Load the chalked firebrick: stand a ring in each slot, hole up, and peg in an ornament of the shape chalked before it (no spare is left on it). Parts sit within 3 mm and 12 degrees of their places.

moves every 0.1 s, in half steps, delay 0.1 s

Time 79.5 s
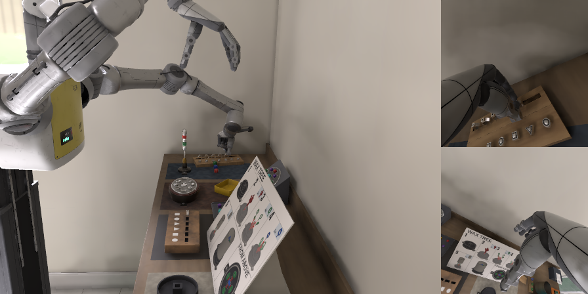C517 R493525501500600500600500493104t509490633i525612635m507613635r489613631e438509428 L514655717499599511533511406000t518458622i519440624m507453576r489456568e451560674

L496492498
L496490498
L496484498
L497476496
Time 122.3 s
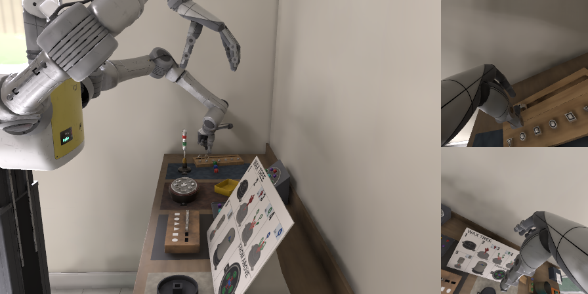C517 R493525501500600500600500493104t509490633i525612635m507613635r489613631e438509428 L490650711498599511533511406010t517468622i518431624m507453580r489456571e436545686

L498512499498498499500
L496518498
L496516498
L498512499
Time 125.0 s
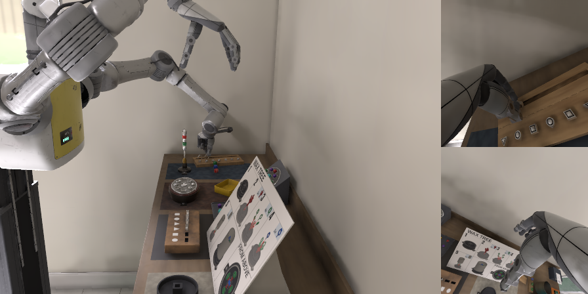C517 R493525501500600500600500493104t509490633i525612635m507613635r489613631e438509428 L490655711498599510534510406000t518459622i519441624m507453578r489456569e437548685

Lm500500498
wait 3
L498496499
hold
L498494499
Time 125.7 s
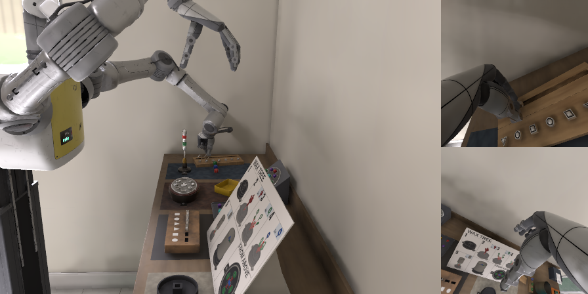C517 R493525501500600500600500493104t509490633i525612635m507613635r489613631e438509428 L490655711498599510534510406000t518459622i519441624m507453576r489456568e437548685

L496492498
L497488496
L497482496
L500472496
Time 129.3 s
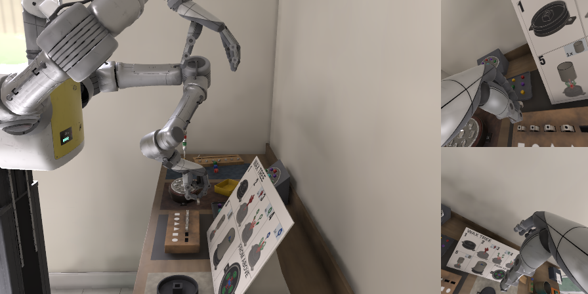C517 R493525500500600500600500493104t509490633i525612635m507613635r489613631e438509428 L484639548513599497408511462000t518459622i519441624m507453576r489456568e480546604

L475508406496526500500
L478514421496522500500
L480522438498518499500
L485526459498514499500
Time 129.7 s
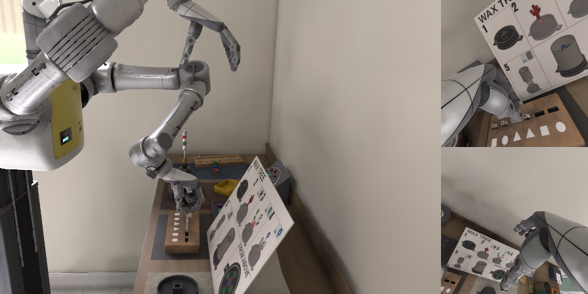C517 R493525500500600500600500493104t509490633i525612635m507613635r489613631e438509428 L480642529512599494403510479000t518459622i519441624m507453576r489456568e479549591

L492526480
L497520494
L497510501
hold
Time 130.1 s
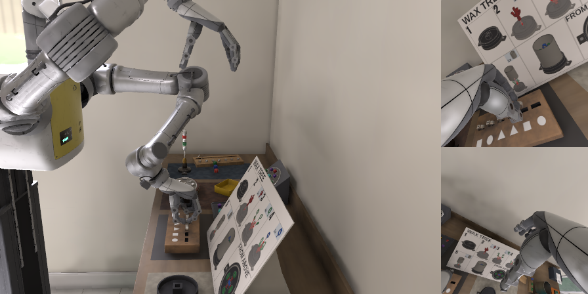C517 R493525500500600500600500493104t509490633i525612635m507613635r489613631e438509429 L479647524512599493402511483000t518459622i519441624m507453576r489456568e478553588

hold
hold
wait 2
L500500504
L499500506
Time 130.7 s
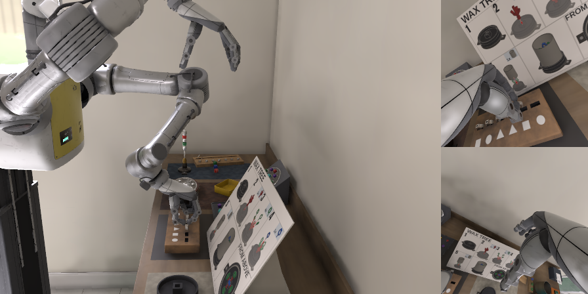C517 R493525500500600500600500493104t509490633i525612635m507613635r489613631e438509428 L479647525512599492402510483000t518459622i519441624m507453576r489456568e478552588

hold
hold
hold
L498506499498500504500
L498514499499498506500
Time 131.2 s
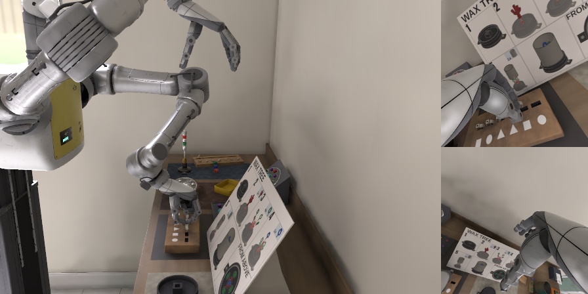C517 R493525500500600500600500493104t509490633i525612635m507613635r489613631e438509428 L479647525511599492402510483000t518459622i519441624m507453576r489456568e479553589

L500516500
L499510502
L497504501
hold
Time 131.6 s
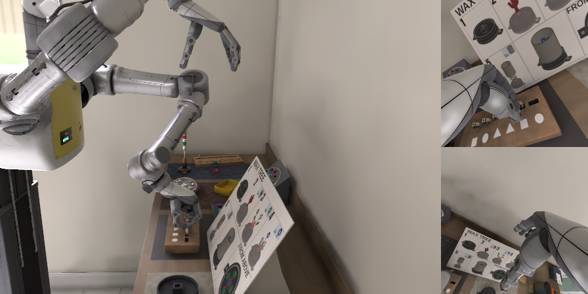C517 R493525500500600500600500493104t509490633i525612635m507613635r489613631e438509428 L479650525509599492402508482000t518459622i519441624m507453576r489456568e478555589

hold
hold
L498504504
L498508504
L498508504
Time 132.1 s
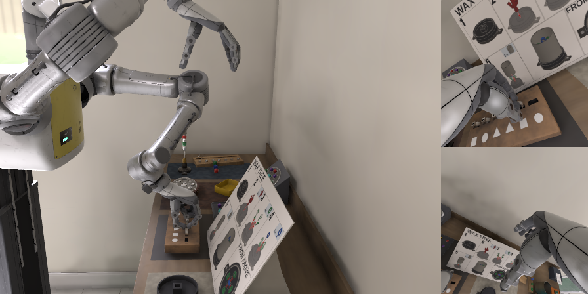C517 R493525500500600500600500493104t509490633i525612635m507613635r489613631e438509428 L479651525509599492402508482000t518459622i519441624m507453576r489456568e478556589

L499506502
L499506502
L499504502
hold
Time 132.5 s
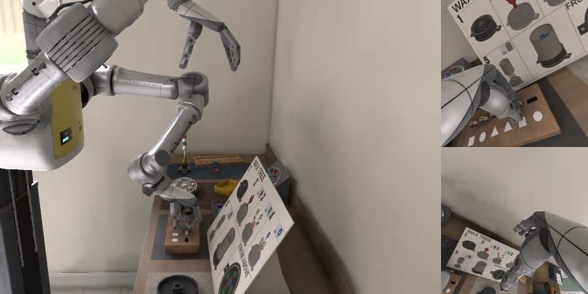C517 R493525500500600500600500493104t509490633i525612635m507613635r489613631e438509428 L479653525509599492402508482000t518459622i519441624m507453576r489456568e478557589

hold
L499500502t500499500i500501500
Lt500499500i500501500
Lt500501500i500499500
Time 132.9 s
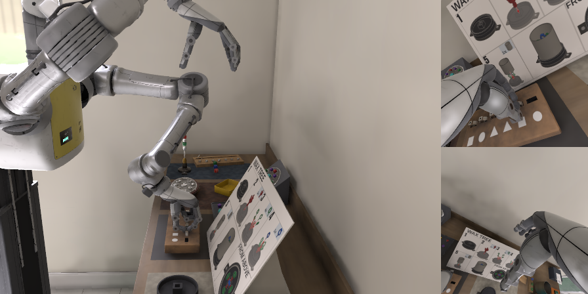C517 R493525500500600500600500493104t509490633i525612635m507613635r489613631e438509428 L479653525509599492402508482000t518459623i519441624m507453576r489456568e478557589

L499496502
L499484502t500502500i500498500
L500470504t499503500i499496500m500500501r500500501
L504456518500496500500t499505500i499493500m500500502r500500502
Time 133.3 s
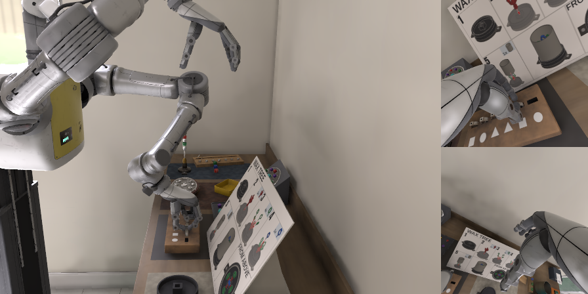C517 R493525500500600500600500493104t509490633i525612635m507613635r489613631e438509428 L479650525509599492402508482000t518462623i519439624m507453576r489456568e479555589

L513448536500490500500t499507500i499491500m500500502r500500503
L528450564500482500500i499494500m500500502
L538460587502476501500m500500502
L543476604502472501500
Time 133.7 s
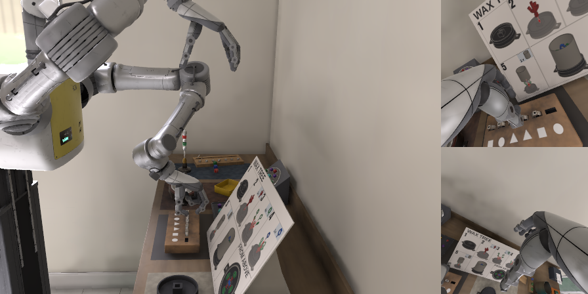C517 R493525500500600500600500493104t509490633i525612635m507613635r489613631e438509428 L484641536510599493405508471010t517468623i518431624m507453579r489457571e480547600

L543488608502470501500
L538496610503470499500
L535498611503470499500
L532498611503470499500
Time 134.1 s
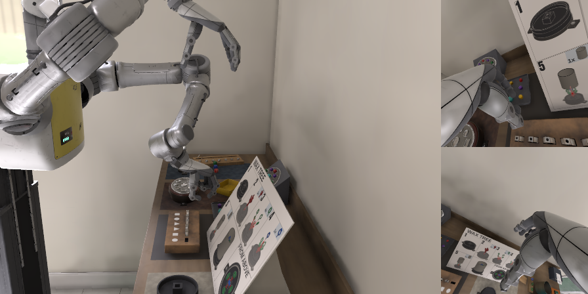C517 R493525500500600500600500493104t509490633i525612635m507613635r489613631e437509428 L493639559511599496413508452010t517468623i518431624m507453580r489456571e479544618

L531498613503470499500
L529498614502468501500
L524500614502468501500
L520500614502468501500
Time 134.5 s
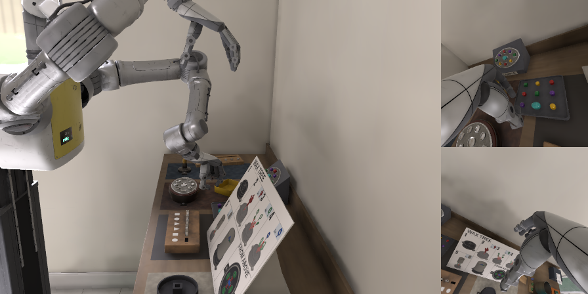C517 R493525500500600500600500493104t509490633i525612635m507613635r489613631e437509428 L499639582511599500425508434010t517468623i518431624m507453580r489456571e475542635

L517498615504470500500
L514496616504468500500
L510498616503468499500
L504500617502468501500
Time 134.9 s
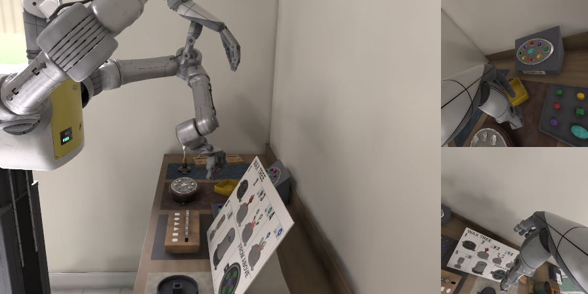C517 R493525500500600500600500493104t509490633i525612635m507613635r489613631e437509428 L502639606510599503442509419010t517468623i518431624m507453580r489456571e468540650

L503498616502468501500
L501498615502468501500
L496498615502468501500
L491498617504468502500
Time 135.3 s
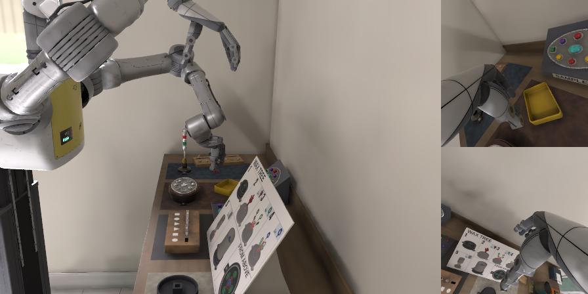C517 R493525501500600500600500493104t509490633i525612635m507613635r489613631e438509428 L503639630508599506462509408010t517468623i518431624m507453580r489456571e458539664

L487498615504468502500
L483498615502468501500
L481498614502470501500e455492542
L478496612502470501500
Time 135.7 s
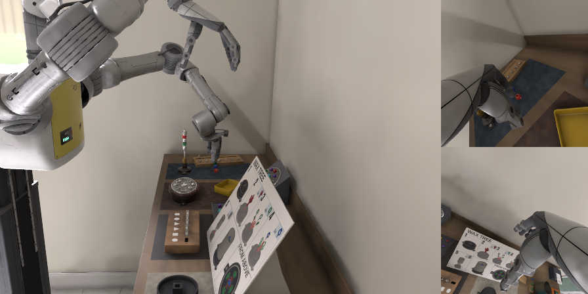C517 R493525501500600500600500493104t509490633i525612635m507613635r489613631e438509428 L499639654505600509483509402010t517468623i518431624m507453580r489456571e448538675

L476496611502470501500
L470498610502468501500
L467498611502470501500
L463498609502470501500
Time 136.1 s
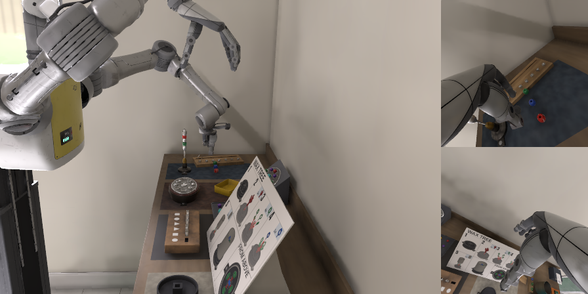C517 R493525501500600500600500493104t509490633i525612635m507613635r489613631e438509428 L494639678502599510505510401010t517468623i518431624m507453580r489456571e438537683

L462500609502470501500
L458508607502470501500
L459516600501472503500
L464528583501478503500e492514507
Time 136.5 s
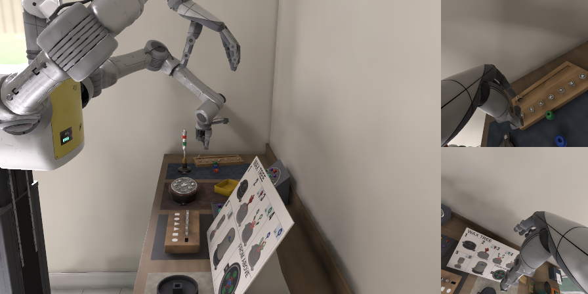C517 R493525501500600500600500493104t509490633i525612635m507613635r489613631e438509428 L486641700499599510525510404010t517468623i518431624m507453580r489456571e430538688

L471538564502484501500
L482540535503490499500
L490534515
L496518500
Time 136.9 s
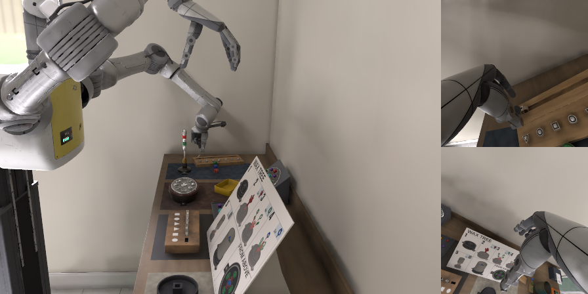C517 R493525501500600500600500493104t509490633i525612635m507613635r489613631e438509428 L482649709498599511533511406010t517468623i518431624m507453580r489456571e430542689

L497504496500500500500
hold
hold
hold
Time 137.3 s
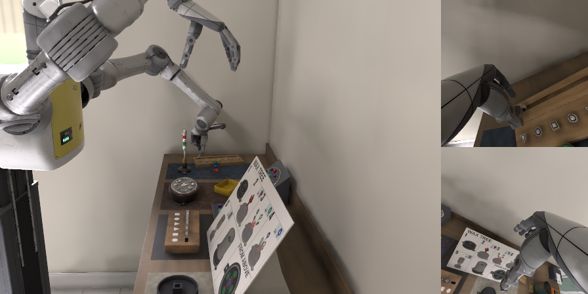C517 R493525501500600500600500493104t509490633i525612635m507613635r489613631e438509428 L482650709498599511533511406010t517468623i518431624m507453580r489456571e431543688

hold
hold
L498496495
hold
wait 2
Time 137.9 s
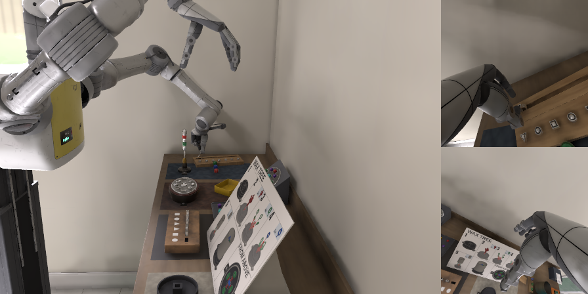C517 R493525501500600500600500493104t509490633i525612635m507613635r489613631e438509428 L482650709498599511533511406010t517468623i518431624m507453580r489456571e431542688

L498506499
L496512498
L496516498
L496516498
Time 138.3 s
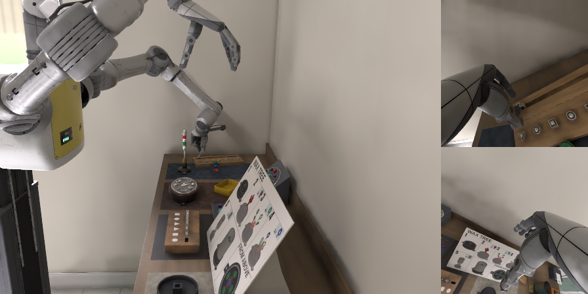C517 R493525501500600500600500493104t509490633i525612635m507613635r489613631e438509428 L482653709497599511533511406010t517468623i518431624m507453580r489456571e432544688

L499512497
L499506497
L499502497
hold
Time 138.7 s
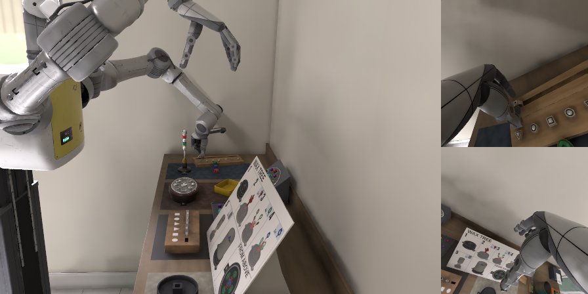C517 R493525501500600500600500493104t509490633i525612635m507613635r489613631e438509428 L482655709497599511533511406010t517468623i518431624m507453580r489456571e433545688

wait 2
Lt501496500i501504500
Lt501494500i501506500
Lt501494500
Lt501494500i500506500
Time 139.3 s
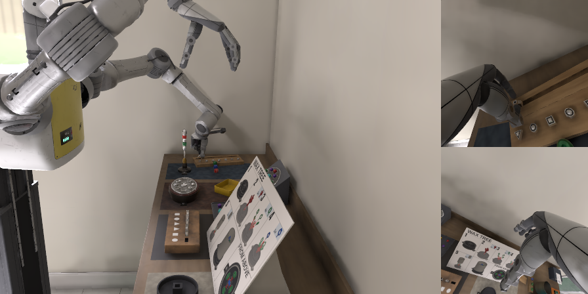C517 R493525501500600500600500493104t509490633i525612635m507613635r489613631e438509428 L482655709498599511533511406004t517464623i519435624m507453580r489456571e433545688

Lt501494500i500506500
Lt501494500i501506500
Lt501494500i501506500
Lt500498499i500503498m499500499
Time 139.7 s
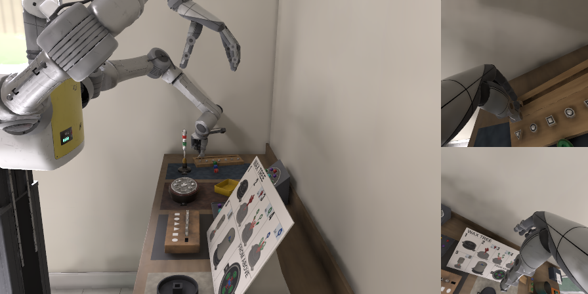C517 R493525501500600500600500493104t509490633i525612635m507613635r489613631e438509428 L482655709498599511533511406000t518458623i519440625m507453580r489456571e433545688

Lm499500498r500500498
Lm500500497
Lr500500498
hold
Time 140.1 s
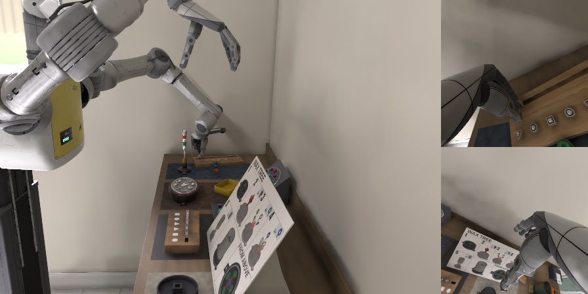C517 R493525501500600500600500493104t509490633i525612635m507613635r489613631e438509428 L482655709498599511533511406000t518458623i519440624m507453577r489456569e433545688

hold
hold
L498496499
hold
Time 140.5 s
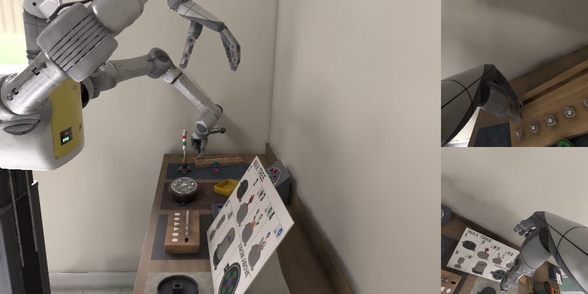C517 R493525501500600500600500493104t509490633i525612635m507613635r489613631e438509428 L482655709498599511533511406000t518458623i519441624m507453577r489456568e433545688

L498494499
L496492498
L496490498
L499486497
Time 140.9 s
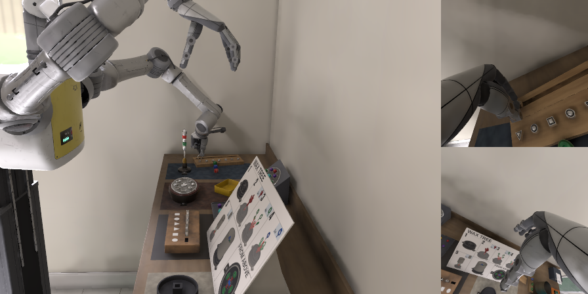C517 R493525501500600500600500493104t509490633i525612635m507613635r489613631e438509428 L482654709497599511533511406000t518458623i519441624m507453577r489456568e432545688

L499478497
L501466494
L503454486500502500500
L510448467500508500500
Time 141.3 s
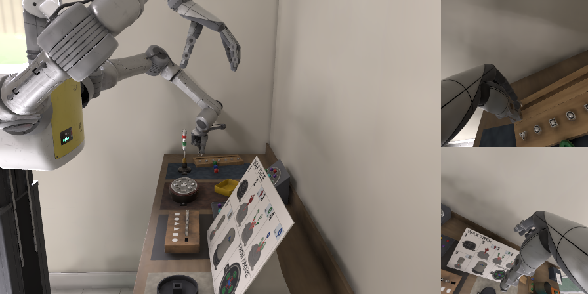C517 R493525501500600500600500493104t509490633i525612635m507613635r489613631e438509428 L482648708498599511533511406000t518458623i519441624m507453577r489456568e430541689

L520450445500514500500
L528458424501520498500
L533470407501524498500
L536482397500526500500e544492471
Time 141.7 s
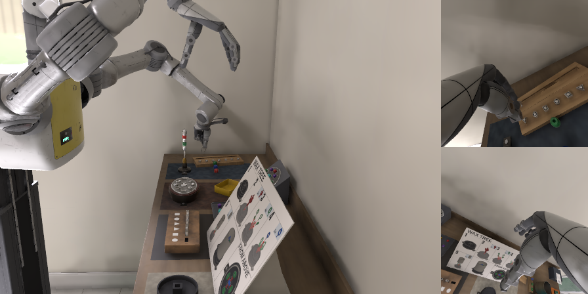C517 R493525501500600500600500493104t509490633i525612635m507613635r489613631e438509428 L488640694500599511520511403000t518458623i519441624m507453577r489456568e432537687

L537492391500528500500
L532496390501528498500
L529498389499528497500
L524496389499528497500
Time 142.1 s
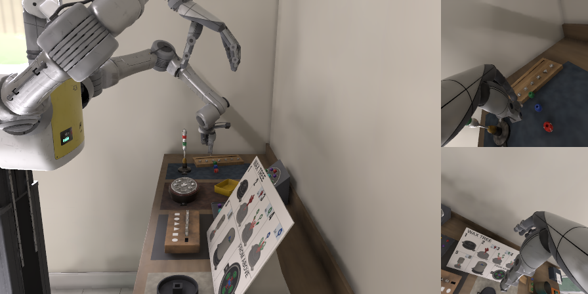C517 R493525501500600500600500493104t509490633i525612635m507613635r489613631e438509429 L495639671503599511501511401000t518458623i519441624m507453577r489456568e441537680

L522498388500530500500
L521498387500530500500
L518498388498530499500e555504447
L514498386499530497500
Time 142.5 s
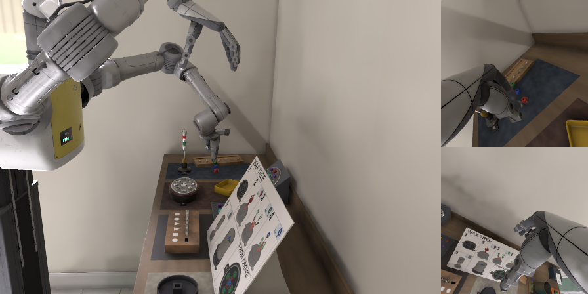C517 R493525501500600500600500493104t509490633i525612635m507613635r489613631e438509429 L500639648506599510480511403000t518458623i519441624m507453577r489456568e452538671

L512498387499530497500
L507498387498530499500
L504498387498530499500
L501498386498530499500
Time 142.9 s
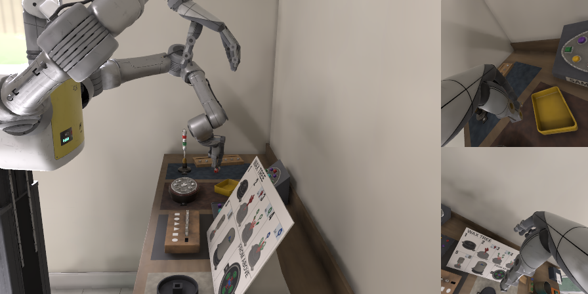C517 R493525501500600500600500493104t509490633i525612635m507613635r489613631e438509429 L503639625509599508460511409000t518458623i519441624m507453577r489456568e462540660

L498498386498530499500
L496498387498530499500
L493498388499530497500
L488498385498530499500e537508420
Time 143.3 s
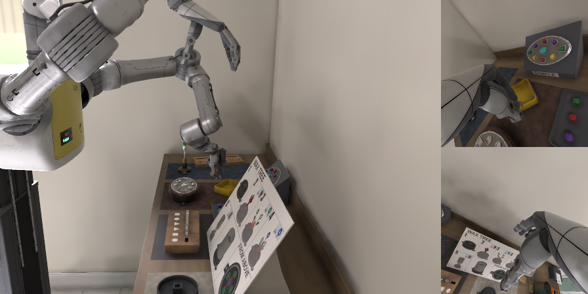C517 R493525500500600500600500493104t509490633i525612635m507613635r489613631e438509429 L502639601511599506441511420000t518458623i519441624m507453577r489456568e470542646

L485498386498530499500e534502418
L483498390496530498500e528504420
L481498389496530498500e524512424
L476500390498530499500
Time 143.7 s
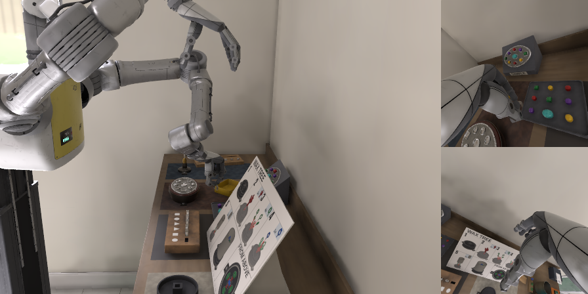C517 R493525500500600500600500493104t509490633i525612635m507613635r489613631e438509428 L500639578513599502426511434000t518458623i519441624m507453577r489456568e476542629

L473500391498530499500
L470498392498530499500
L469496391498530499500
L464498391496530498500
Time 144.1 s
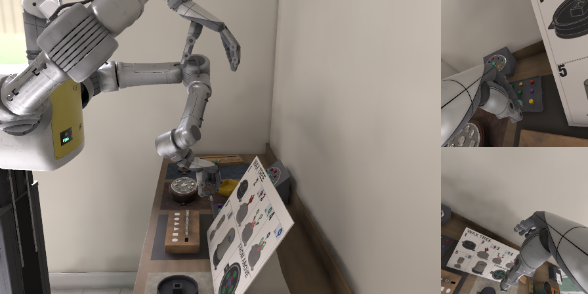C517 R493525500500600500600500493104t509490633i525612635m507613635r489613631e438509429 L494639555513599499414511451000t518458623i519441624m507453577r489456568e479544612

L462500395496528500500
L461500397497528501500i500501500m500500499r500499499
L460500400498528499500
L459506406498526499500
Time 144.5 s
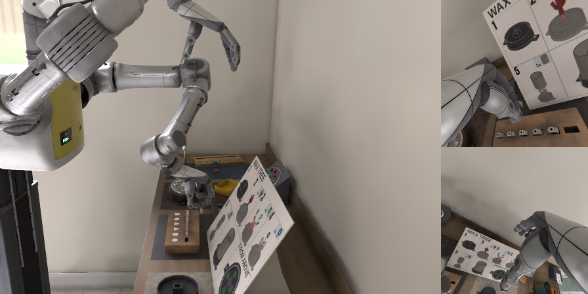C517 R493525500500600500600500493104t509490633i525612635m507613635r489613631e438509429 L487639533513599496405511469000t518458623i519440625m507453576r489456568e479546595

L459512418496522498500t500497499i500503499
L467518433497518501500
L474524450497516501500
L483528471
